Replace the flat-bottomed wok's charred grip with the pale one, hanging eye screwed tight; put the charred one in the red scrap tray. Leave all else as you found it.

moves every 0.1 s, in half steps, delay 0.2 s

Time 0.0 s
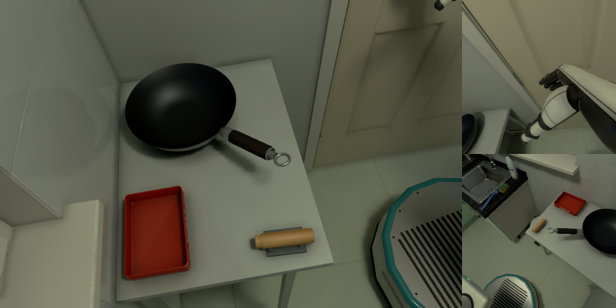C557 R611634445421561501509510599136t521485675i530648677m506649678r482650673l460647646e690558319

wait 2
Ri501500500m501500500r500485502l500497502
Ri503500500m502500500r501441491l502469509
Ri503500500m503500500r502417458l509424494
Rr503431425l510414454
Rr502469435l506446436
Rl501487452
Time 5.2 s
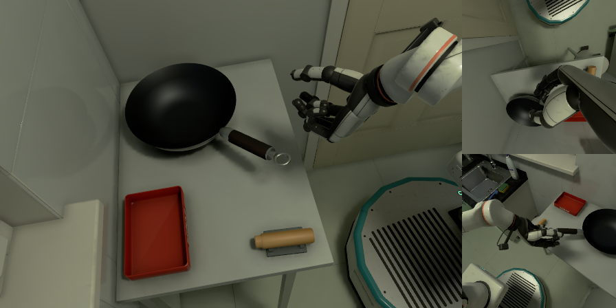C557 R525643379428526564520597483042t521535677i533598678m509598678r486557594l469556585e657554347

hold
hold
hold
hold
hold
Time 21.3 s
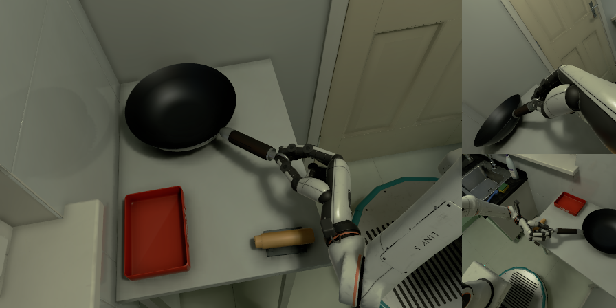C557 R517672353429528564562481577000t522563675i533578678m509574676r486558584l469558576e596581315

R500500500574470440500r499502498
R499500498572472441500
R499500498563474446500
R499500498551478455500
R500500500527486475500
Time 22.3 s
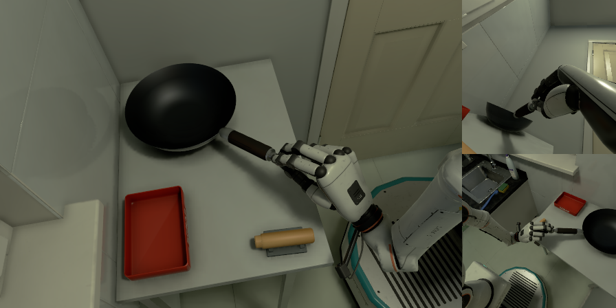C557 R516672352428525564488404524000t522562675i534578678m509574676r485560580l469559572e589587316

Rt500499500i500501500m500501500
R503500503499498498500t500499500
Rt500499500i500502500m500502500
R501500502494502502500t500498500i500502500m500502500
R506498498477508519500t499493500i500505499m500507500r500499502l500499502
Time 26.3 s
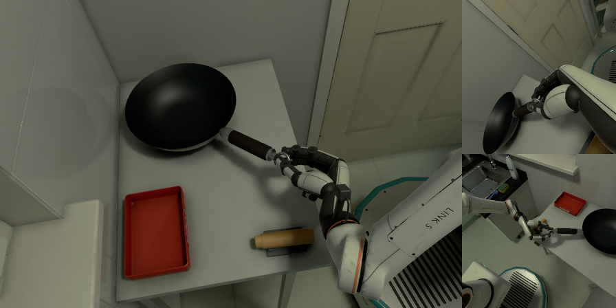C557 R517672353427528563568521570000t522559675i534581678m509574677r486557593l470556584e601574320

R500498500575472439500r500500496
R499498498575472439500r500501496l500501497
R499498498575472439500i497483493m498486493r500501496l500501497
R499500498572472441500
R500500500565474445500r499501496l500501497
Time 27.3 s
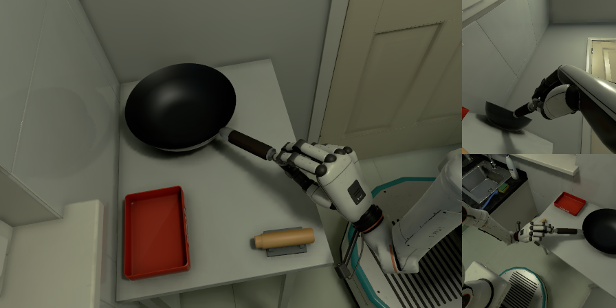C557 R517672352428526565487404525000t522562674i533579677m508572676r486558581l469559573e590587316

Rt501513495i499491497m500493497
R503500501499498498500t500505499i500497499m500498499r500500499
R501500502501498497500t500499500i499500500m500501500r500499500
R501498502501498497500i499501500
Rt500498500i499501500m500502500
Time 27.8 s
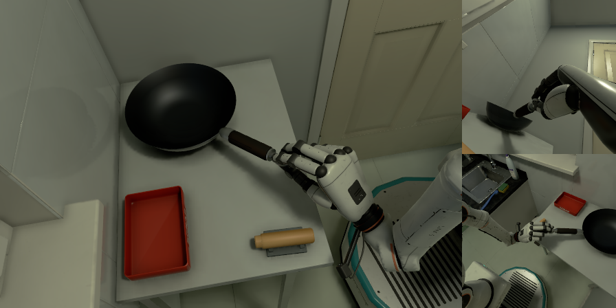C557 R517672352428526564487404524000t522561675i533580678m508573676r486560579l469559572e589587316

R501500502t500498500i500502500m500502500
R503500501497502503500t500493500i500506499m500508500r500499502l500499502
R506498498475510520500t499483501i501514499m500515501r500499505l500499504
R510496492452516542500t499481501i501513500m501517501r500499505l501496506
R513494489436522556500i501507501m501512502r500499509l501498507
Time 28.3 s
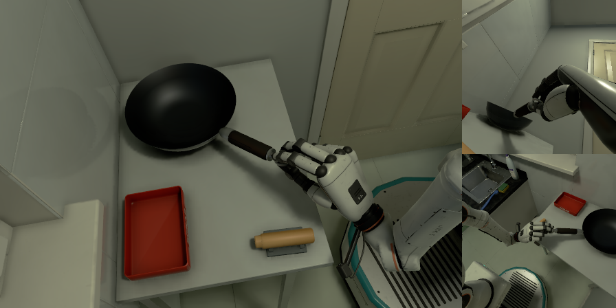C557 R517672352428526564489404526006t522555675i532585677m508579676r486559581l469559573e589587316

R515494490425528563500t500494501l500500505
R515494490422530566500r500499506l500500504
R514496491422530566500r500500503
R511496494422528566500r500500503l501500502
R507496497422528566500l501500502
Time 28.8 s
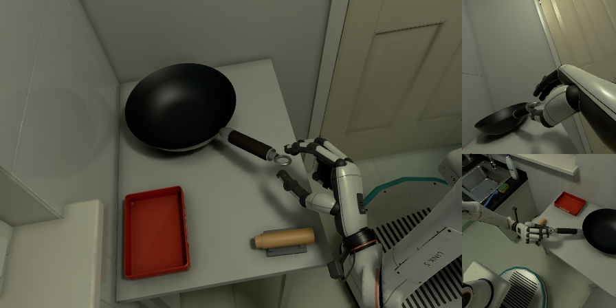C557 R520671349427525564546450573035t521538676i534595678m509594678r486557591l469556582e594585311

R504496500422528564500
R503496501420526565500
R501498504421526562500
R498500505423526561500
R495500508423526561500
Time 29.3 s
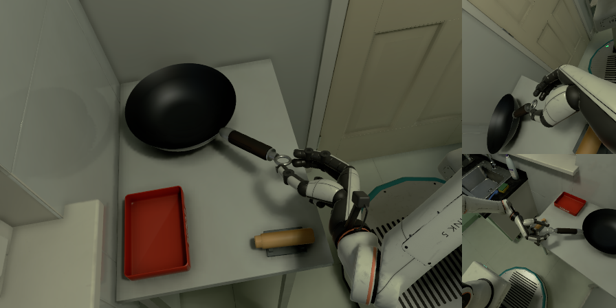C557 R521671349427524564567545559035t521538677i534595678m509594678r486557594l470556584e605572320

R493500511423524563500t500503500i500497500m500497500
R492502514423524563500t500505500i500495500m500495500
R492504514426522558500i500495500m500495500
R492502512434518553500t500504500i500494500m500495500
R493502511446514544500t500504500i500495500m500495500
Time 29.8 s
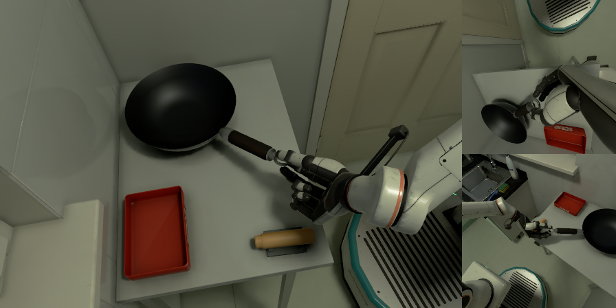C557 R518671351428524565525596492028t521542677i534591678m509591678r486557594l470556584e624559336

R498504507467508525500t500504500i500494500m500495500
Rt500504500i500494500m500494500
Rt500504500i500494500m500494500
Rt500504500i500494500m500494500
Rt500504500i500494500m500494500
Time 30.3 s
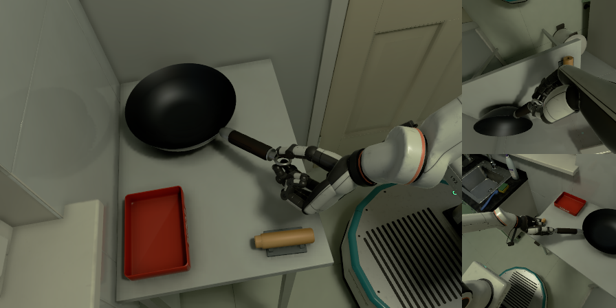C557 R517672353428526564496591459014t522548677i534582678m509582678r486557594l470556584e636555342

R501500502502498499500t500504500i500494500m500494500
R501498504520492484500t500505500i500498499m500499499
R501498504542484465500t500505500
R500498500560480449500t500505500
R502498499571476439500t499500500i499497499m500499500
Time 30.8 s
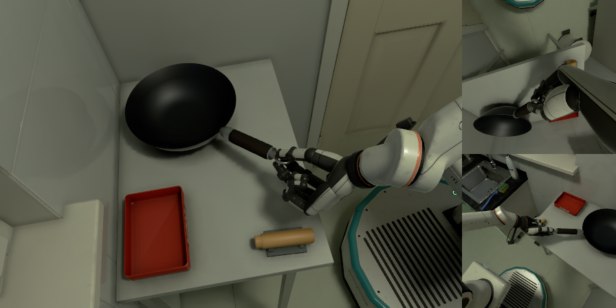C557 R517672353427526563506595469002t522554677i534578679m509576678r486557594l470556584e635556342

R502500499577474432500t500511496i498490497m499494498r500500498l501500499
R500500500578474434500t502524490i496483494m499488494r500500496l501500496
R498498501578474436500t504534484i495479491m498484491r500500496
R498498501578474436500t504531486r500500496l501501496
R500498500580472435500m499485492r500500496l501501497
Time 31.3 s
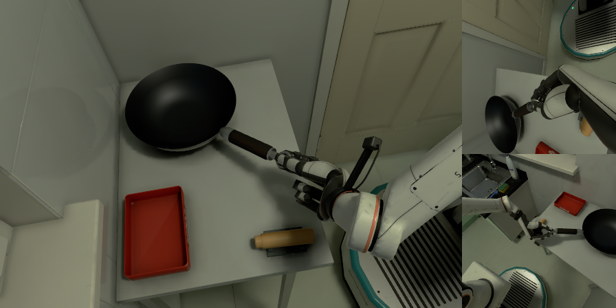C557 R518672353427527562559571538000t522560675i534576678m509574677r486557591l470556581e614564330

R499498498581472437500t503529487r500500496l501501497
R499498498581470437500r500501496l500501497
R497498499579470438500r500501496l500501497
R497498499580468435500
R497498499580468435500r499501496l500501497
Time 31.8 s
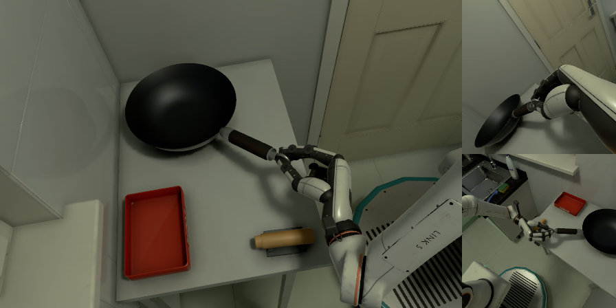C557 R518672353428528564562483577000t522561675i534576678m510573676r486557585l470558576e597579316

R497498499578468436500
R499498498577468437500
R499500498570472441500t503529487r500502498l500501499
R499500498558476450500
R500500500534484470500
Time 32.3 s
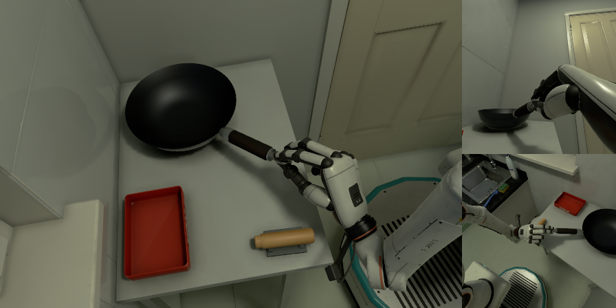C557 R517672353428527564507411545000t522561675i534576678m510573676r486558581l469559573e591587313

R500500500511492489500
hold
R503500501
Rt502523490i496485494m498488494r499501500
R503500501499498498500t501509497i499494498m499495498r500501500
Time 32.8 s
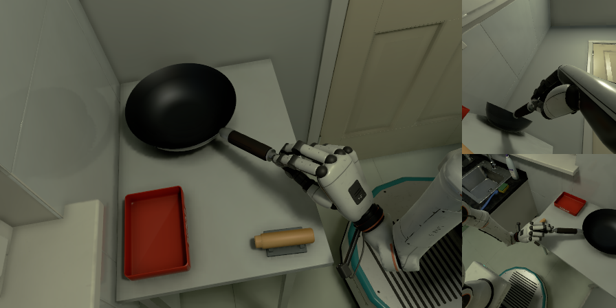C557 R517672352428525564487404524000t522561675i534576678m510573676r486560580l469560572e589587316

R501500502500498496500t500499500i500501500m500501500r500499500
Rt500499500i500501500r500499500
Rt500498500i500501500m500502500
Rt500498500i500502500m500502500
R503500501496500501500t500494500i500505499m500506500r500500501l500499501
R506498498479506517500t499485501i501514500m500514500r500500505l501497504
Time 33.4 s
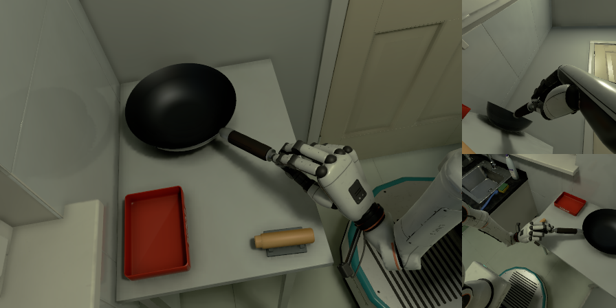C557 R517672352427526564486404523000t522559675i534579679m510576677r486559580l469560572e590586316

R509496495457516538500t499480501i500515500m499517501r500499505l501496506
R514496491441522552500t499486501r500498510l500499506
R515494488431526560500i499504500l500499504
R513494489425528563500r500499506
R512496491423528563500r500500503l501500502
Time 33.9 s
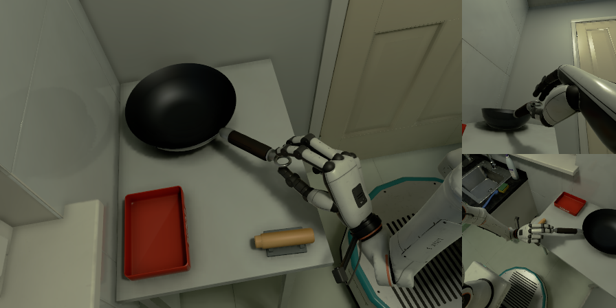C557 R518672351427526563512414550033t521540676i534594678m509593677r486558586l469556578e591587312

R511496494425528563500r500500502l501500502
R509496495425528561500l501500502
R506496498425528561500r500500501l500500503
R503498501425526561500
R500500504426524560500l500500502
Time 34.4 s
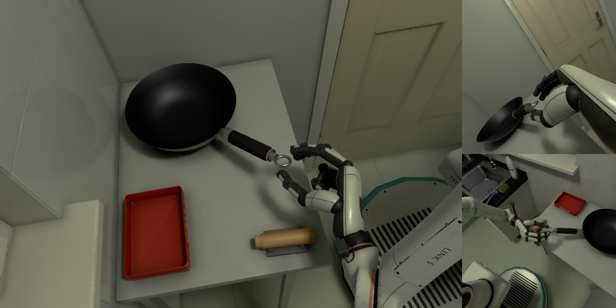C557 R521671348427525564563489577036t521538676i534595678m509595678r486557593l470556582e599579313

R498498505425526561500
R497498508425526561500
R495500510425524561500t500501500i500497500m500498500
R492502514426522560500t500504500i500494500m500495500
R490502514426522560500
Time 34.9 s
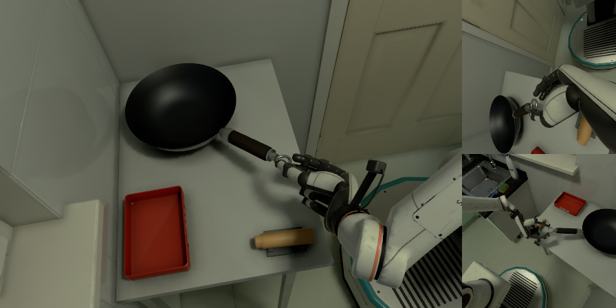C557 R520671349428524565557574536036t521538676i534595678m509595678r486557594l469556585e613565327

R492502514433520553500t500503500i500494499m500495500
R493504511444516545500t500503500i500494499m500495500
R498504507465508526500t500503500i500495500m500495500
R503502503488500507500t500503500m500495500
Rt500504500i500496500m500495500
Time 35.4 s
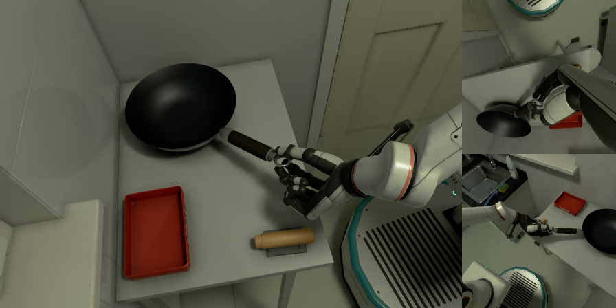C557 R517672352428525565508596472024t521542676i534587678m509588678r486557594l469556585e632556340

Ri500495500m500495500
Rt500504500i500495500m500495500
R501500502504498499500t500504500i500495500m500495500
R501500502521492483500t500504500i500495500m500495500
R501498502542484463500t500504500i500495500m500499500
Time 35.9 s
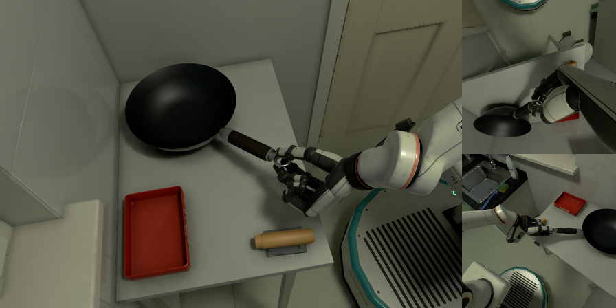C557 R517672352428526564505594467011t522548676i534580678m509580678r486557594l469556585e634556342

R501498502559478448500t500504500i500499499
R501498502569476440500t500504500m500502500
R501500502575476437500t500504500i499500499
R501498502575474439500t500504500
R500498500577474437500t500503499i499496499m500498499
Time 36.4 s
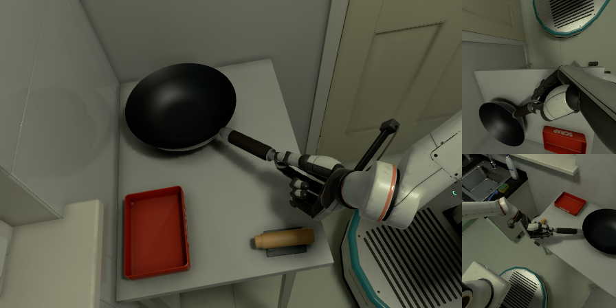C557 R518672353427527563542590510003t522554676i535579678m509577678r486557594l469556585e621560335

R498498501577476439500t501517494i498490496m499491496r500501497l501500497
R498500501577474439500t503529487i496483493m498485492r500500496
R500500500577474439500t503533485i496481492m498485492r500500496l501501496
R501498502577474439500r500500496l501501496
R500498500575472439500t504528487i496481492r500500496
